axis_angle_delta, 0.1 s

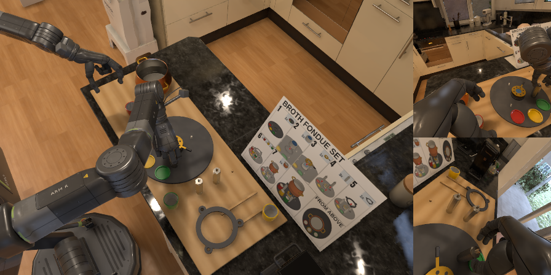R 518 -120 123, 1 0 -100, -17 -98 0, 35, tips 15 21 124, 24 71 125, 6 72 125, -10 40 66, -22 39 60. L 445 161 239, -1 -50 -87, -100 4 -1, 66, tips 15 -7 125, 24 -87 126, 6 -87 125, -10 -40 66, -22 -39 59. Base. Camera 310 -640 1074, 30 45 -84, 84 -55 0

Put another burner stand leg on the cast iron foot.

right position: -2.1 -2.7 2.9; rotation: -0.03 -0.37 0.93 11.0; thumb: 0.0 0.0 0.0; index: 0.0 0.0 0.0; middle: 0.0 -0.1 0.0; ring: 0.0 0.0 0.0; little: 0.0 0.0 0.0
left position: 0.4 -2.3 -1.3; rotation: 0.69 -0.18 -0.70 6.6; gripper: 6.6; thumb: 0.0 0.0 0.0; index: 0.0 0.0 0.0; middle: 0.0 0.0 0.0; ring: 0.0 0.0 0.0; little: 0.0 0.0 0.0
base: 0.0 0.0 0.0
